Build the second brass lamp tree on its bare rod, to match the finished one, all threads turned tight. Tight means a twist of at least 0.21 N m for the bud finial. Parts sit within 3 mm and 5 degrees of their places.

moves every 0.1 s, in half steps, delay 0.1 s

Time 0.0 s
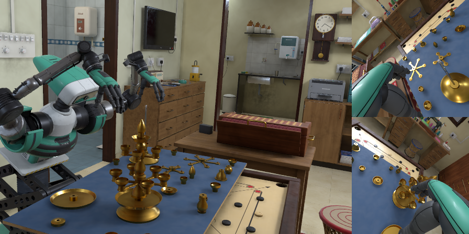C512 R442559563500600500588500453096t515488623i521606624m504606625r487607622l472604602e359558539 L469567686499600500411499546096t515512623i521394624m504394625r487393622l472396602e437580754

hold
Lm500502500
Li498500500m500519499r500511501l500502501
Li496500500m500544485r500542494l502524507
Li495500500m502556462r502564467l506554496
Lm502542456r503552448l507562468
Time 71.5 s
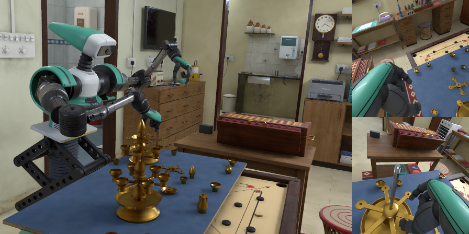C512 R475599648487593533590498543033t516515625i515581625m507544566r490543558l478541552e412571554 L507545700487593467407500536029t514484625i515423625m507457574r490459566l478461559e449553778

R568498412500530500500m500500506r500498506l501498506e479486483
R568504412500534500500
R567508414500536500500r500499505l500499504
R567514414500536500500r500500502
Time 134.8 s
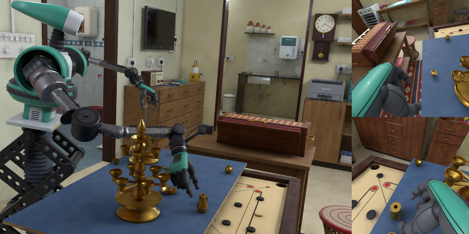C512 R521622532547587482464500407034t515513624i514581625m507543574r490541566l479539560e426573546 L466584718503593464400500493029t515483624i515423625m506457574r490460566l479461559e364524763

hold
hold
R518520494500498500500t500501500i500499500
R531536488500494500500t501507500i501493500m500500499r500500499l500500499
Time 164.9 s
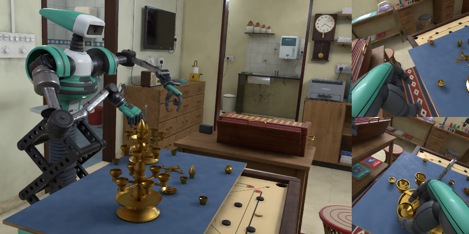C512 R455599674514593533593499464024t515520624i515573626m506545562r490543556l478542551e387584597 L498585724487593467407500536029t515483624i515423625m506457574r490460566l479461559e424523809

R483396521500492500500m500498507r501497504l500499503
R483398531500492502500m500498508r500498507l501499504
R503404525500492502500m500500506
R532416505500490502500m500500505r500500504l501498504
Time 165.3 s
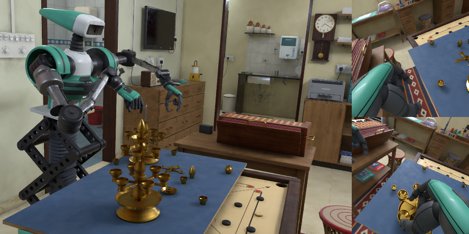C512 R453579678513593534595499468028t515517624i515577626m506543569r490540561l478541554e398579601 L498585724487593467407500536029t515483624i515423625m506457574r490460566l479461559e424523809

R561438472500490500500r500500502
R577458445500490500500r500500502l501499503
R585474428500490500500l500500502e495474464
R586482424500490500500e493474466
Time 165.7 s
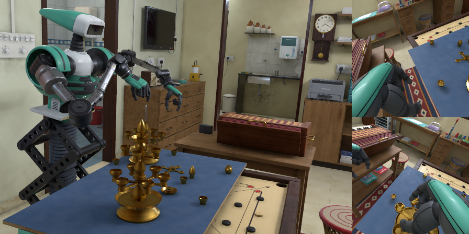C512 R463566674509594534597500475028t515517624i515577626m506543574r490540565l479539558e405573603 L498585724487593467407500536029t515483624i515423625m506457574r490460566l479461559e424523809

R586488422500490498500
R584492422500490498500
R582502421500490498500
R581514419500490498500
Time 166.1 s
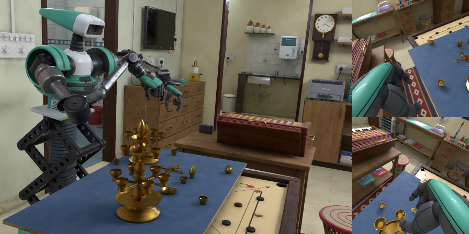C512 R480563658506594535598500482028t515517624i515577626m506543574r490540566l478539559e404568597 L498585724487593467407500536029t515483624i515423625m506457574r490460566l479461559e424523809

R574530420500490498500
R568546420500492498500
R557564426500492498500
R543582433500490500500
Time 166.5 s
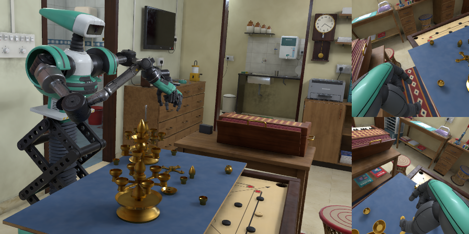C512 R495568642504593536599500490028t515517624i515577626m506543574r490540566l478539559e403567595 L498585724487593467407500536029t515483624i515423625m506457574r490460566l479461559e424523809

R528596445500490500500
R516604454500492500500
R506610462500492498500
R501612467498492498500
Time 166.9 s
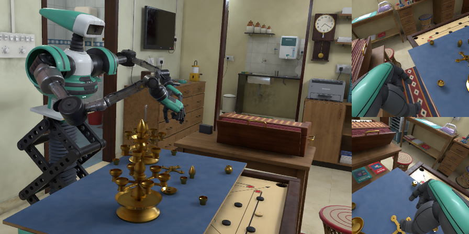C512 R501586630501593536600501497028t515517624i515577626m506543574r490540566l478539559e400571594 L498585724487593467407500536029t515483624i515423625m506457574r490460566l479461559e424523809

R500612471498494500500
R501610478500494500500
R499602484500494500500e488520508
R500588490500496498500
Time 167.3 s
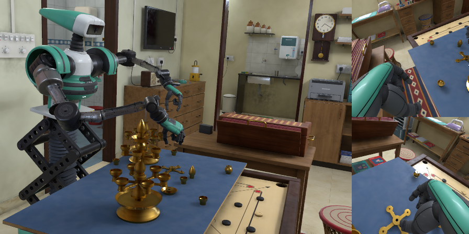C512 R501609624499593536600500502028t515517624i515577626m506543574r490540566l478539559e395577596 L498585724487593467407500536029t515483624i515423625m506457574r490460566l479461559e424523809

R498570498
R499550506
R499528506
hold
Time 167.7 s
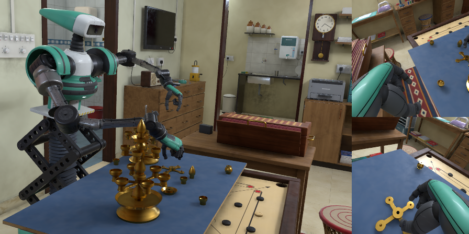C512 R501624623499593536600500504028t515517624i515577626m506543574r490540566l478539559e394580598 L498585724487593467407500536029t515483624i515423625m506457574r490460566l479461559e424523809

hold
hold
R500520508t500501500i500499500
R500538518t501506499i501493499m500500499r500500499l501500499
R500546520t500502500i500497500m500501500r501500500l501500500
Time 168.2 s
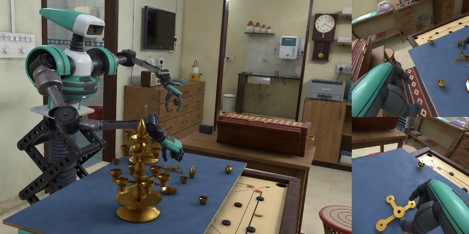C512 R501626624499593536600500504028t515517624i515577626m506543574r490540566l478539559e394581599 L498585724487593467407500536029t515483624i515423625m506457574r490460566l479461559e424523809

R501538515t500503500i500497500r501500500
R500532510t500508499i501492499m500500499r500500498l500500499
R499522506t500503500i500495500m500500501r499500500l500500501
R499512504500502500500t500503500i500496500
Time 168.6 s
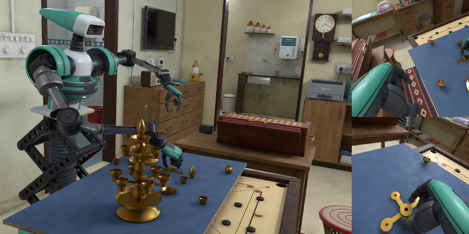C512 R501635628499593536600500504021t515522624i515572625m506544574r491540566l479539559e395583602 L498585724487593467407500536029t515483624i515423625m506457574r490460566l479461559e424523809

Rt499501501i499502501m500500501l500500501
Rt500502500
R500500500t500503500i500502500
Rt500504500
